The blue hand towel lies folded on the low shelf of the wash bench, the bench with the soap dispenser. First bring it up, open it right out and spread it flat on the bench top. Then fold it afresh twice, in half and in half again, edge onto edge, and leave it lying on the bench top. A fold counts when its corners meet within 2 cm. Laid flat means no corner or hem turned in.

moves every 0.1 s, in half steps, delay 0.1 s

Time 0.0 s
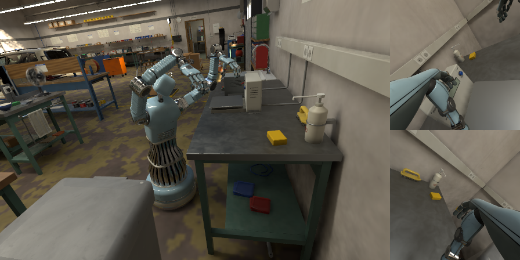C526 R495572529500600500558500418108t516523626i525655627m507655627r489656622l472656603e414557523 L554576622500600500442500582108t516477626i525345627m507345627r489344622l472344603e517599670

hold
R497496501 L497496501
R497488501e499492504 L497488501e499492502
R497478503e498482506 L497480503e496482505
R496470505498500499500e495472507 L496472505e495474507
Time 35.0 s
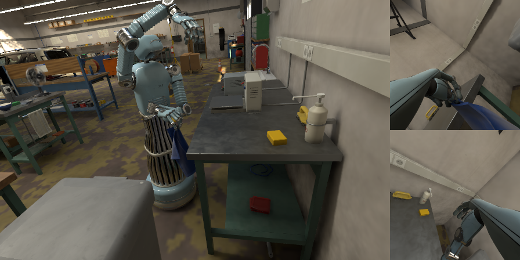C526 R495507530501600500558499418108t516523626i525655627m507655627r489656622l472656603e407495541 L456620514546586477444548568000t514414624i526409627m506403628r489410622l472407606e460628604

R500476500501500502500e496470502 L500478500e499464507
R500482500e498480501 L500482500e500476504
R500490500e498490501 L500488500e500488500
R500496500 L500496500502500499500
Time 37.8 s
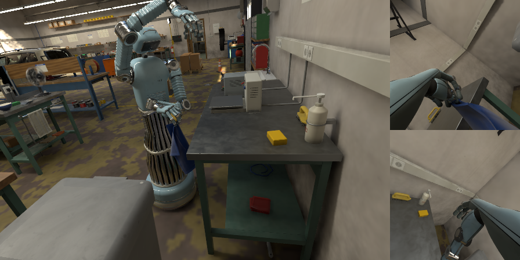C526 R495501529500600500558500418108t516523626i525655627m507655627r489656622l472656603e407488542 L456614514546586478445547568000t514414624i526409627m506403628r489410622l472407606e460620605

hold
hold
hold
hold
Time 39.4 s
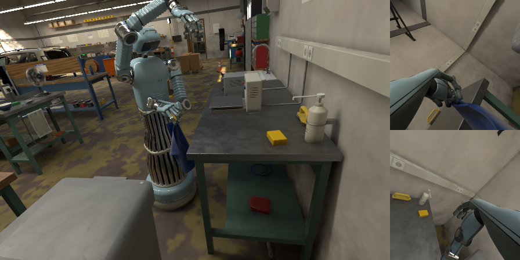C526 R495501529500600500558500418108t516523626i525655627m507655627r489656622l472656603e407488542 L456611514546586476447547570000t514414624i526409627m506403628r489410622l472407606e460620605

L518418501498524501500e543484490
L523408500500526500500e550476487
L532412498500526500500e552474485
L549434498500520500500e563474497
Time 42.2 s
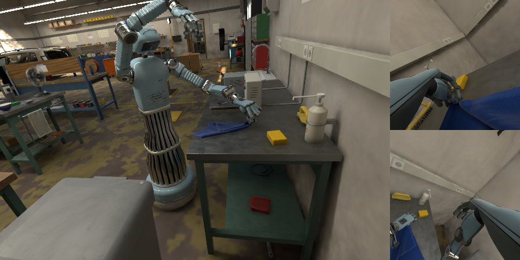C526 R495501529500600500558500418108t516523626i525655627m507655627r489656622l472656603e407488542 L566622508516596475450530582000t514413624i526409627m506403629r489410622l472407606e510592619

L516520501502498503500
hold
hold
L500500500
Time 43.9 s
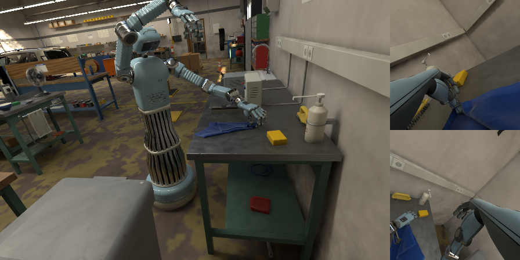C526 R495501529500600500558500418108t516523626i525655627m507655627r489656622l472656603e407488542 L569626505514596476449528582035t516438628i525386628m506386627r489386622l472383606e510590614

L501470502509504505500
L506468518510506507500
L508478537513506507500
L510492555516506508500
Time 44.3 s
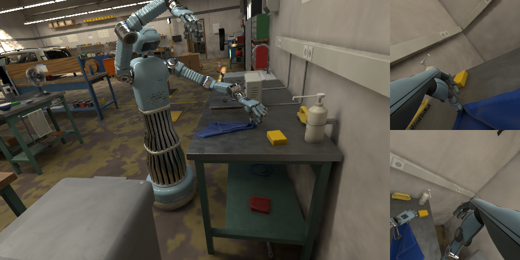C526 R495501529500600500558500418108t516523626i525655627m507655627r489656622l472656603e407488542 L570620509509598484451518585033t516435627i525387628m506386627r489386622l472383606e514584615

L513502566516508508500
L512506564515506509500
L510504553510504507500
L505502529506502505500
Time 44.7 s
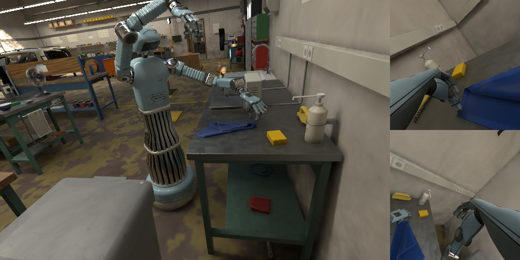C526 R495501529500600500558500418108t516523626i525655627m507655627r489656622l472656603e407488542 L572621521503600493454507589033t516435627i525387628m506386627r489386622l472383606e517582622

L500500510
hold
L500500500
R500500503
R504504505503498498500
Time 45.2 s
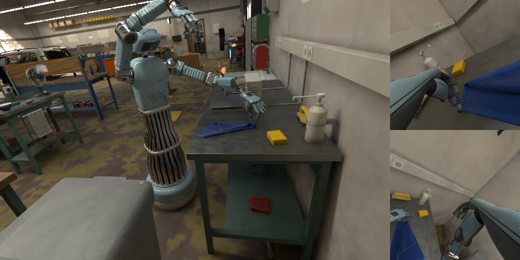C526 R495501529500600500558500418108t516523626i525655627m507655627r489656622l472656603e407488542 L573621524502600495455505589033t516435627i525387628m506386627r489386622l472383606e518581624

R512514509511498494500
R522526516520496490500e502512486
R536538528532494486500e502516483
R545550541545494480500e503524475
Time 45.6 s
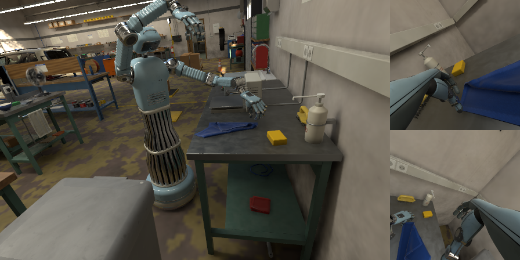C526 R499505533505599511560506420108t516523626i525655627m507655627r489656622l472656603e407491539 L573621524502600495455505589033t516435627i525387628m506386627r489386622l472383606e518581624

R551554557559496475500e503532468
R552552568575500473500e504540462
R553544578590504473500e503550458
R548532582604510475500e500556454
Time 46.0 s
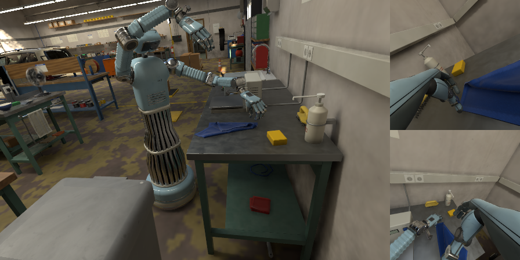C526 R511516548521580556564532430108t516523626i525655627m507655627r489656622l472656603e408499532 L573621524502600495454505589033t516435627i525387628m506386627r489386622l472383606e518581624

R541512579620516478500e495562451
R534490564635524485500e492566450
R531470537648530495500e492572453
R527458502656532503500e490582455
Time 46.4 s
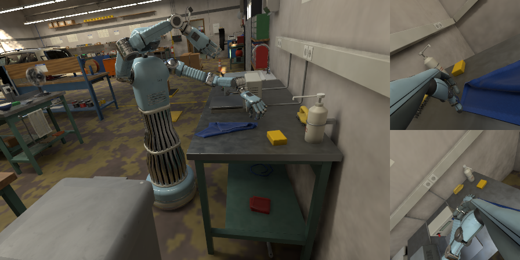C526 R521513565540501592564571472108t516523626i525655627m507655627r489656622l472656603e407513522 L573621524502600495454505589033t516435627i525387628m506386627r489386622l472383606e518581624

R524460459664536513500e483590455
R521474416670536521500e480588460
R517498378675536527500
R514538351676536531500
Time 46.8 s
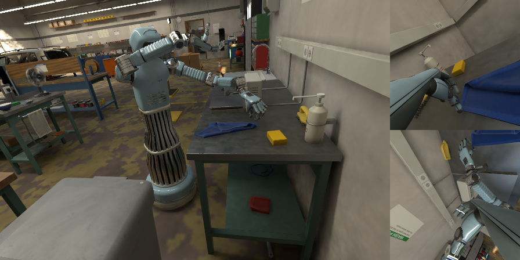C526 R528503550563426522558564550108t516523626i525655627m507655627r489656622l472656603e404532514 L573621524502600495454505589033t516435627i525387628m506386627r489386622l472383606e518581624

R504580338676536531500
R492624339671538532500
R478660353663538531500
R464686378654540530500
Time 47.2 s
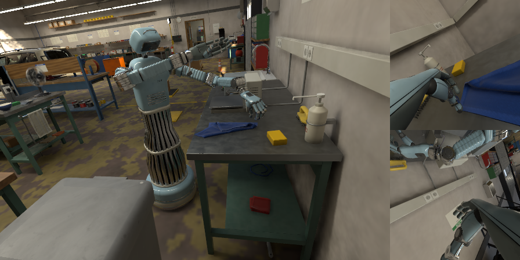C526 R529521516570470435568499574108t516523626i525655627m507655627r489656622l472656603e399546510 L573621524502600495455505589033t516435627i525387628m506386627r489386622l472383606e518581624

R448690403643542529500e461572495
R435680429626544526500e460558498
R428664452610544524500e460552501
R425650472595542522500e465552504
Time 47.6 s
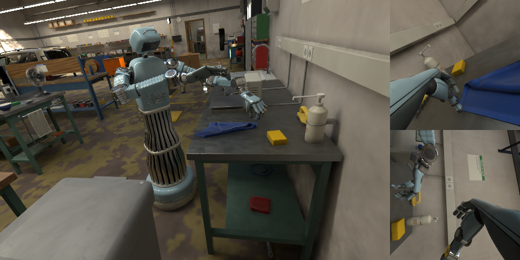C526 R516570493540569440590459513108t516523626i525655627m507655627r489656622l472656603e388565509 L573621524502600495455505589033t516435627i525387628m506386627r489386622l472383606e518581624

R427630491580538522500e468544504
R434608503566532520500e471534505
R445584510552526515500e478526504
R457560510538520514500
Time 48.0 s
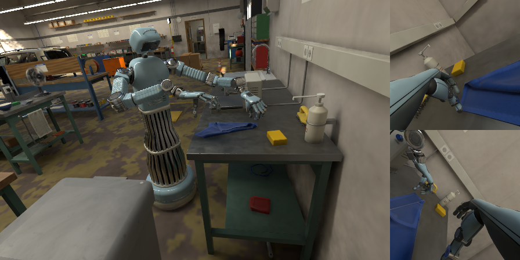C526 R501596493518596477593476472108t516523626i525655627m507655627r489656622l472656603e383572510 L573621524502600495455505589033t516435627i525387628m506386627r489386622l472383606e518581624

R470538508523514510500
R485518504511508504500 L500498500
R497506502504502502500
hold
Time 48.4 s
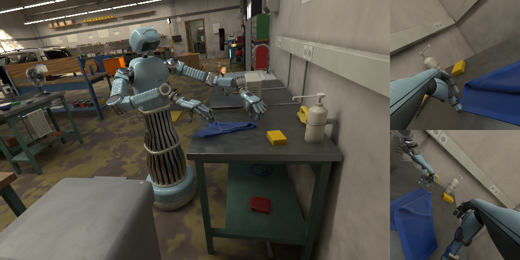C526 R494605495510599496590489458108t516523626i525655627m507655627r489656622l472656603e380576510 L573621524502600495454505589033t516435627i525387628m506386627r489386622l472383606e518581624

R500498500
hold
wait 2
R499498498
hold
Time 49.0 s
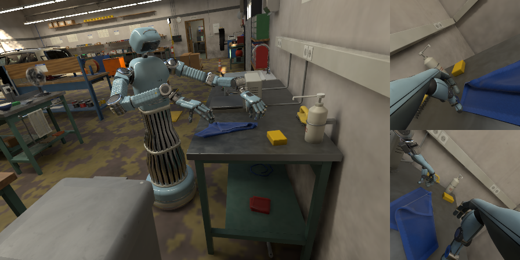C526 R494605495509599496590490458108t516523626i525655627m507655627r489656622l472656603e381575510 L573621524502600495454505589033t516435627i525387628m506386627r489386622l472383606e518581624

hold
hold
R506504521500506500500t500502500r500495500l500497502
R513512543501512502500t500505501i500496501m500498500r500494500l500497503
R521518567501520502500t500504500i500495500m500495500r500496500l500498501
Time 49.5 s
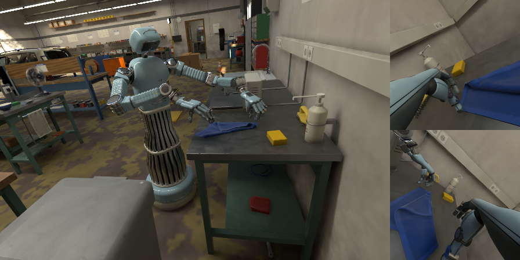C526 R495606498509599496589490455108t516524626i525655627m507655627r489653622l472654605e383577511 L573621524502600495455505589033t516435627i525387628m506386627r489386622l472383606e518581624

R526522583501524502500t500507502i500488500m500488500r500488500l500491501
R530524591502526503500t500509501i500489499m500488500r500488500l500487501
R530524591501528504500t500509500i500489500m500488500r500488500l500488500
R531524592501528504500t500512500i500488500m500488500r500488500l500489499
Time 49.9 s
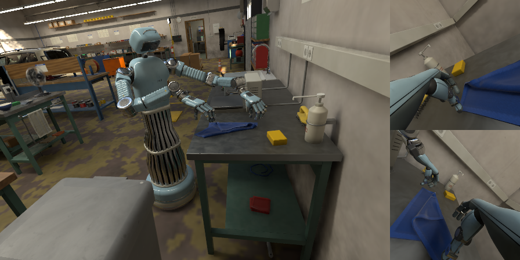C526 R500610513507600496581492441096t516531628i525643627m506644627r489641622l472644607e393584517 L573621524502600495454505589033t516435627i525387628m506386627r489386622l472383606e518581624

R530526591502526503500t500508500i500488500m500488500r500488500l500489499e584518557
R528528582501524502500i500488500m500488500r500488500l500489500e574512557
R525530572501520502500t500505498i500488500m500488500r500488500l500488500
R517528552501510502500t500506499i500488500m500488500r500488500l500488500
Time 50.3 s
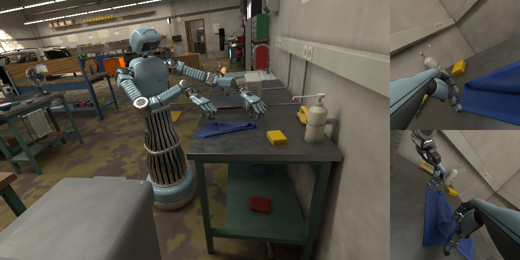C526 R507617534504600496566494425069t516542628i525627627m506627627r489625622l472627606e414589532 L573621524502600495454505589033t516435627i525387628m506386627r489386622l472383606e518581624

R510524530501504502500t500511500i500489500m500489500r500495500l500495500
R503514510t500512500i500495500m500495500r500496500l500497500
Rt500512499i500497500m500496500
Rt500512499l500498500
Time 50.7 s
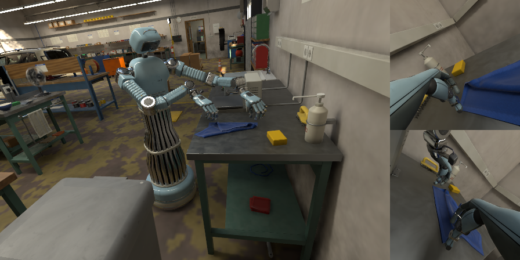C526 R509621540503600496563495422045t516554628i525615627m506616627r489616622l472618606e417590536 L573621524502600495455505589033t516435627i525387628m506386627r489386622l472383606e518581624

Rt500503500i500495500m500497500r500499500
Rt500504499i500499500m500499500
R500510500t500506500i500496500m500498500 L500510500
R498528501t500513499i499494499m500496499 L504528499
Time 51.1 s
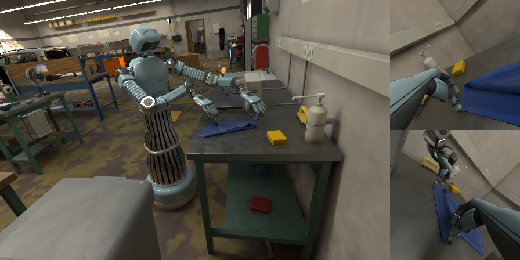C526 R509621540503600496563495422035t516561627i525612627m506613627r489615622l472617606e417590536 L573621524502600495455505589033t516435627i525387628m506386627r489386622l472383606e518581624

R498536501t500501500i500502500m500501500 L504536499
R500532500t500496500 L502532499
R500524500 L499524498
R500514500t500498500i500499500m500499500r500499500l500499500 L500514500i500502500m500501500r500501500l500501500
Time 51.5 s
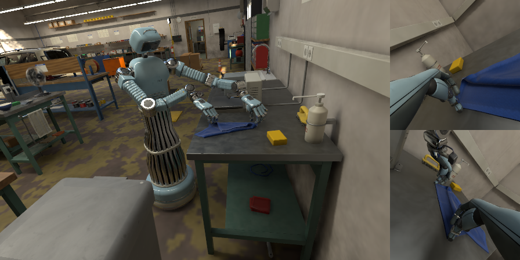C526 R509628540503600496563495422029t516567627i525612627m506613627r489615622l472617606e415593537 L573628524502600495455505589033t516435627i525387628m506386627r489386622l472383606e516583623

R499508498t500504501i500495500m500495500r500495500l500495500 L500506500t500496501i500505500m500505500r500505500l500505500
R499506498 L502506499i500505500
Rt500504501i500495500m500495500r500495500l500495500 L500506497i500505500m500505500r500505500l500505500
R500506497t500506499i500495500m500495500r500495500l500495500 L500504497t500494499i500505500m500505500r500505500l500505500
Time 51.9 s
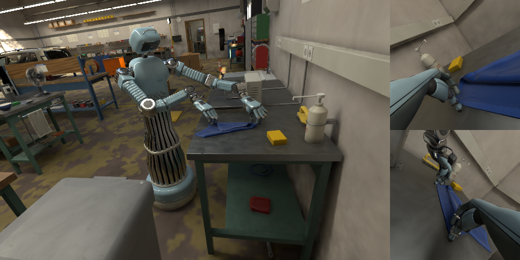C526 R509629540504600496563495422025t516568628i525610627m506610627r489611622l472613606e415594537 L574629523502600495455506589026t517432628i525390627m506390627r489390622l472387606e516584622

Ri500495500m500495500r500495500l500495500 Li500505500m500505500r500505500l500505500
R500506497i500495500m500495500r500495500l500495500 L502504499i500505500m500505500r500505500l500505500
R500504497i500495500m500495500r500495500l500495500 L500504497i500505500m500505500r500505500l500505500
R500504497i500495500m500495500r500495500l500495500 Li500505500m500505500r500505500l500505500
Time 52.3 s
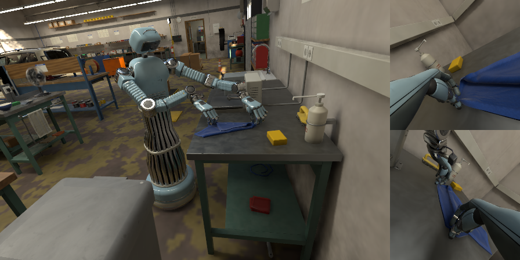C526 R509629539504600496563495422012t517575627i525604627m506604627r489604622l472606606e415594537 L574629523502600495454506589013t517426627i525397627m506397627r489396622l472394606e516583621

R502504499t500506499i500495500m500495500r500495500l500495500 L502504499t499496499i500505500m500505500r500505500l500505500
R502504499t500505499i500495500m500495500r500495500l501495500 Lt499494499i500505500m500505500r500505500l500505500
R502506496i500495500m500495500r500495500l501494500 L502506499i500505500m500505500r500505500l500505500
Rt500497500i500495501m500495501r500495500l500495500 L502504499t500497500i499505501m500505500r500505500l500505500
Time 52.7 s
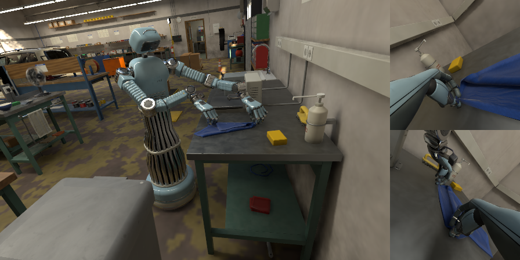C526 R510629539504600496563495422003t516578626i525598627m506598627r489598622l472600606e415594537 L574629522502600495455505589003t516423627i525403627m506403627r489403622l472400606e516583620

Ri500495500m500496500r500495500l500495500 Lt500502500i499506501m500505500r500505500l500506500
Rt500503499i499500500m500495500r500495500l500496500 Li500506500m500505500r500505500
Rm500495500 L501506502t501499500i500503500m500502500
Rm500495500 Lt501485496i499504498m500502499
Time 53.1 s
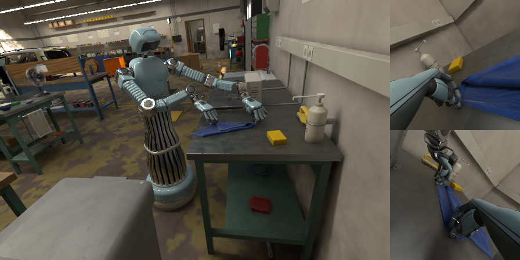C526 R510629538504600496563495423002t516576626i525596627m507594627r489591622l472594606e415594537 L574629522502600495455506589002t516426627i525408628m507407628r489409622l472407606e516583620

R497490500498498501500i500496499m500499499 L496490501499500498500t502476491i497509496m499505497
R494466499497496500500t501511495i499491498m499496498 L493466500495502496500t503472488i496513495m499508497e510492523
R491436495495494496500t502519491i498486496m499494497e495474474 L486434498491502495500
R485412491492492493500t502519491i497487496m499493497e493464465 L478410494488504494500
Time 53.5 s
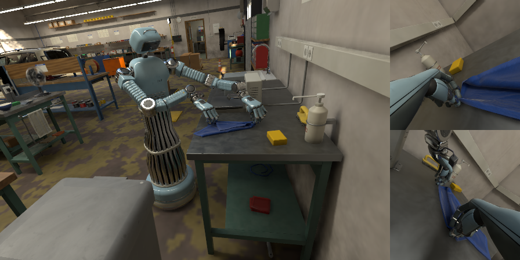C526 R510626538504600495564494424000t516578626i525595627m507594627r489590622l472593606e415593536 L574626522503600493455508589000t515421626i524407627m506406627r489410622l472407606e517583622

R480402480492490493500 L473402485485504494500
R476404468494490492500 L472404476485502494500
R472406461494490492500 L471406472485502494500
R470406458492490493500e466460453 L470406468484504492500
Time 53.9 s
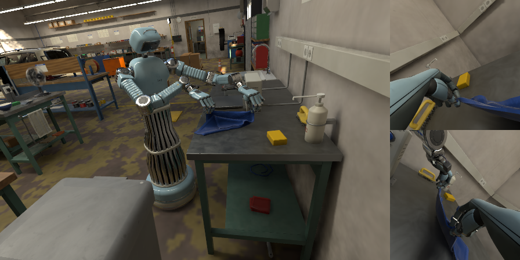C526 R506606534510599490569486429000t516580625i524595627m506594627r489590622l472593606e411585528 L569606518508598483457519588000t515421626i522406627m506406627r489410622l472407606e519579627

R469406456491490492500e463456455 L470406465484504492500
R469410453491490492500e462458461 L470410465484504492500
R471414446492492493500e455464461 L470414458484504492500
R472420438494492492500e450466465 L470420448485504494500
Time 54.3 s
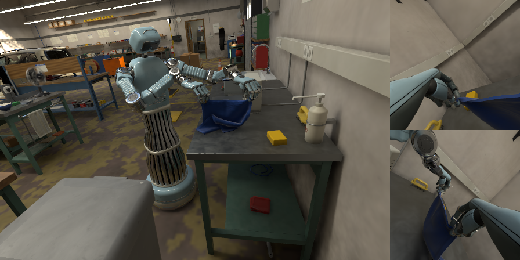C526 R500585524517597485573477435000t516580625i524595627m506594627r489590622l472593606e403577518 L563586510513595471461532586000t515420626i522406627m506406627r489410622l472407606e520576624

R473424432493492490500e448468469 L474424440484504495500
R472426428493492490500e445468471 L474428437484506495500
R472428428493492490500e445470474 L474428437484506492500
R474428430493494490500e449468479 L474426437484504492500
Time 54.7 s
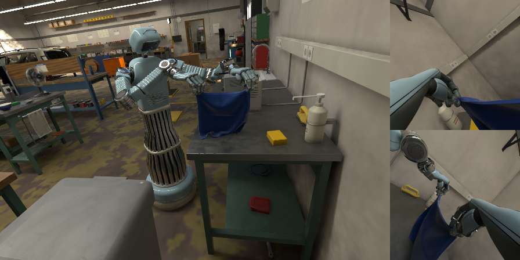C526 R494566507525595481575468442000t516580625i524595627m506594627r489590622l472593606e389567509 L556567495516590458467545583000t515420626i522406627m506406627r489410622l472407606e518570611

R477436437493494490500 L476436443485504494500
R481448449494494492500 L480448455486504495500
R488470469 L488470474
R496488488 L495488491496500498500
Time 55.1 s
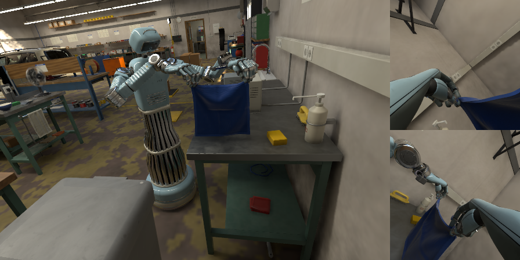C526 R490555495531593478576462447000t516580625i524595627m506594627r489590622l472593606e382563507 L552555484518585450471553580000t515420626i522406627m506406628r489410622l472407606e516567603

R500498500499500498500
hold
hold
hold
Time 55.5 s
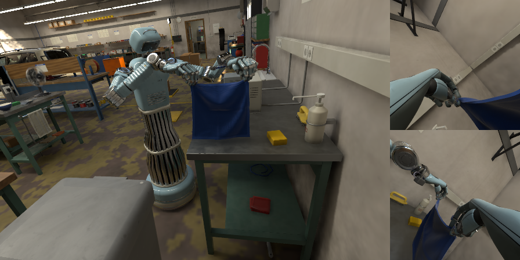C526 R489553494532592478576461448000t516580625i524595627m506594627r489590622l472593606e381563507 L552553483518584449471555579000t515420626i522406627m506406628r489410622l472407606e515566602

hold
L500498500
hold
hold
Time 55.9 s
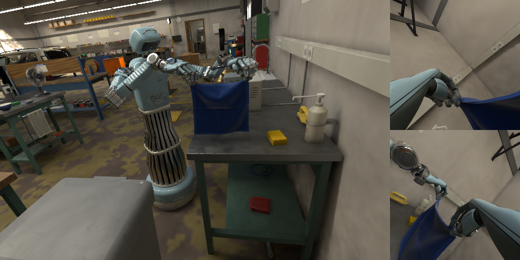C526 R489553494532592478576461448000t516580625i524595627m506594627r489590622l472593606e381563507 L552553483518584449471555579000t515420626i522406627m506406628r489410622l472407606e515566602

L498500501
hold
hold
hold
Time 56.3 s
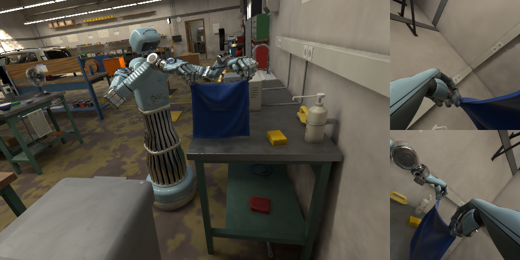C526 R489553494532592478576461448000t516580625i524595627m506594627r489590622l472593606e381563507 L552553483518584449471555579000t515420626i522406627m506406628r489410622l472407606e515566602

hold
hold
hold
hold
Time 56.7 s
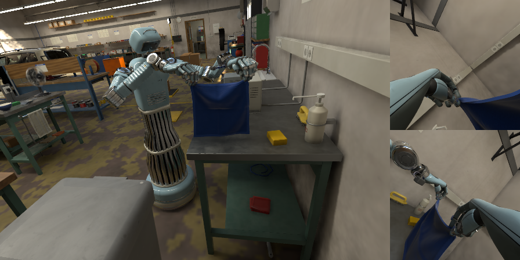C526 R489553494532592478576461448000t516580625i524595627m506594627r489590622l472593606e381563507 L552553483518584449471555579000t515420626i522406627m506406628r489410622l472407606e515566602

hold
hold
hold
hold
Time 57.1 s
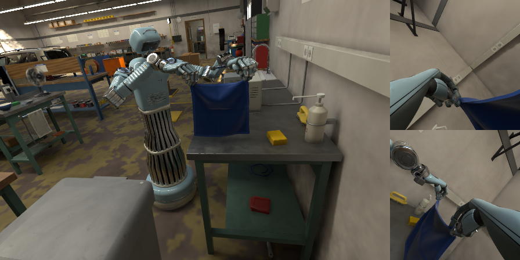C526 R489553493532592478576461447000t516580625i524595627m506594627r489590622l472593606e381563507 L552553483518584449471555579000t515420626i522406627m506406628r489410622l472407606e515566602

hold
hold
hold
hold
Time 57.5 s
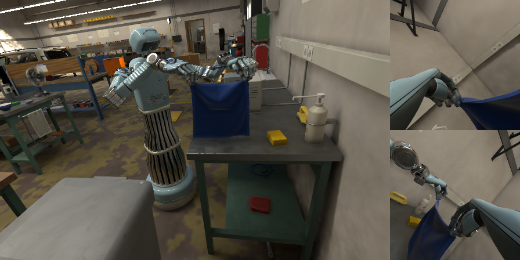C526 R489553493532592478576461447000t516580625i524595627m506594627r489590622l472593606e381563507 L552553483518584449471555579000t515420626i522406627m506406628r489410622l472407606e515566602

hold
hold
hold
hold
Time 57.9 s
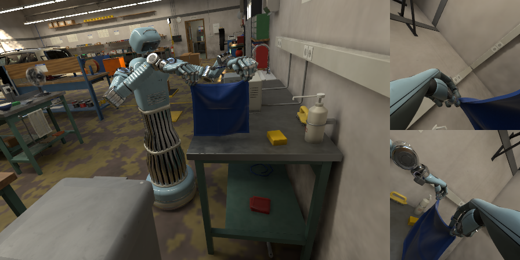C526 R489553494532592478576461448000t516580625i524595627m506594627r489590622l472593606e381563507 L552553483518584449471555579000t515420626i522406627m506406628r489410622l472407606e515566602

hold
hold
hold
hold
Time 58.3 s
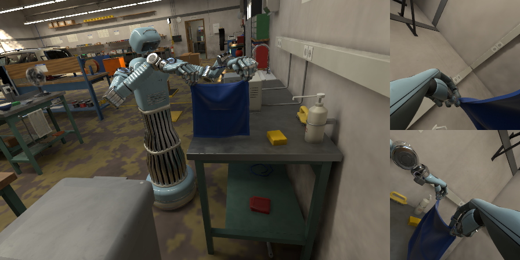C526 R489553494532592478576461448000t516580625i524595627m506594627r489590622l472593606e381563507 L552553483518584449471555579000t515420626i522406627m506406628r489410622l472407606e515566602

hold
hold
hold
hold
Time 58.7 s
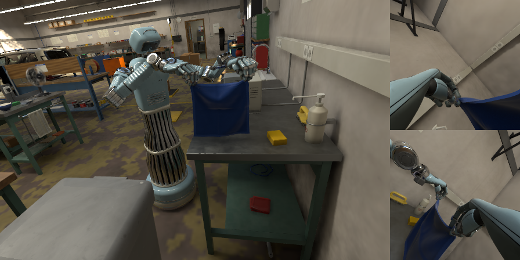C526 R489553494532592478576461448000t516580625i524595627m506594627r489590622l472593606e381563507 L552553483518584449471555579000t515420626i522406627m506406628r489410622l472407606e515566602

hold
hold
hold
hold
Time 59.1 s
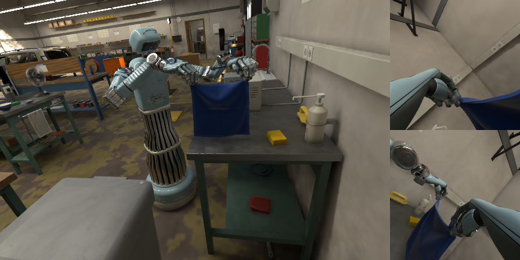C526 R489553494532592478576461448000t516580625i524595627m506594627r489590622l472593606e381563507 L552553483518584449471555579000t515420626i522406627m506406628r489410622l472407606e515566602

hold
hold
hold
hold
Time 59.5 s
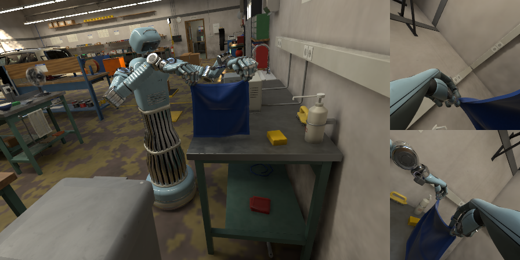C526 R489553494532592478576461448000t516580625i524595627m506594627r489590622l472593606e381563507 L552553483518584449471555579000t515420626i522406627m506406628r489410622l472407606e515566602

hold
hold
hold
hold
